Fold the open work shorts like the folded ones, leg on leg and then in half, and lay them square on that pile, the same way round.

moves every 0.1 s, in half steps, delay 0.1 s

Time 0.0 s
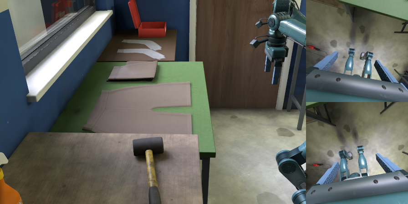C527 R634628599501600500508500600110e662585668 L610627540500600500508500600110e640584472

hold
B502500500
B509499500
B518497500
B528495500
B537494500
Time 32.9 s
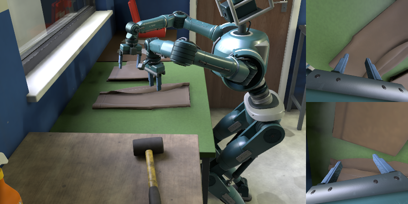C527 R461663666485599494589517543092e532609711 L494664602502600504440498580050e524595532

R526514458501510494504 L451514499506470497500
R526516456501508494500 L449516499504470497500
R528518455501508494500 L449516499504470497500
R527518453501510494500 L447516500506472497500
R527518451501510494505e490496475 L447518500506472497500
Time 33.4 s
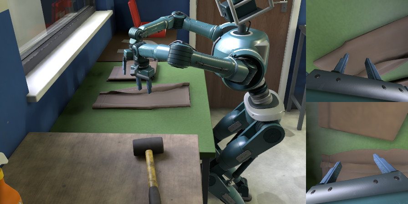C527 R468667654489599496593511535096e530609707 L481668601503600509421497561050e521599535

R525520450501508494500e490496473 L447520500504472497500
R525518452501508496500 L447518500504472497500
R525518452499510496500 L448518502506472497500
R525520452501508494504 L450518501506472497500
R525518448501506494500 L450518501504472497500
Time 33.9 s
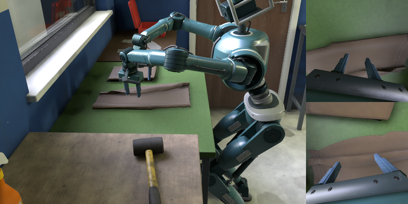C527 R475672642494600498596506526105e527608701 L467673601503599515408497539050e517605539

R523516452501508496500 L450518501501474496500
R522516456501508496500 L452518501503474495500
R522516458501508496505 L456516501504476497500
R523516462501508496500 L457514498504476499500
R521514466499506496500 L462512500504478499500
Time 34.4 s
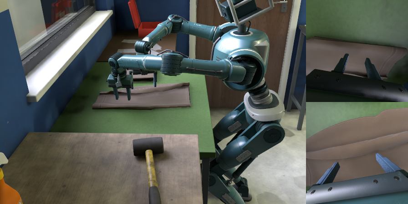C527 R482677630498600500598501519110e524610692 L455678600503598518401500516050e514611546

R513508480500504498500 L476506500502486500500
R505502491
L500500500500500500500
hold
hold
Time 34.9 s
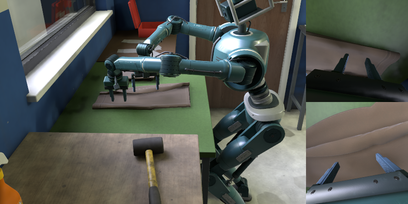C527 R484678626500600500599500517110e524610689 L451679600502598520400500508050e512614549

R500512500 L500510500
R500524500 L498520500
R500530500 L498528500
R500526500 L500528500e499506504
R500522500 L502522500
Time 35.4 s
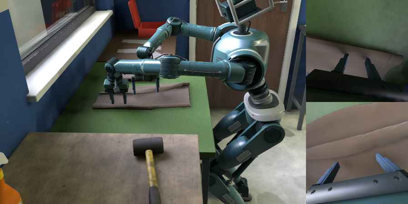C527 R484683626500600500599500517110e523612689 L451683600502598520400500508050e512616550

R500516500 L500514500
R500510500 L500512500
R500506500 L500510500
R500504500
hold
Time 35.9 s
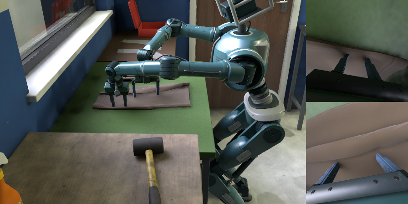C527 R484686626500600500599500517110e523614689 L451686600502598520400500508050e512617550

hold
hold
R499500506 L500506500
R498500510 L500508500
R496500515
R496500517
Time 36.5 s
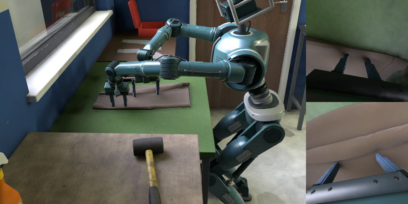C527 R484686628500600500599500517110e523615690 L451686600501598520400500508050e512617550

R497500519
R497500521
R495502521
R495502521
R497502519
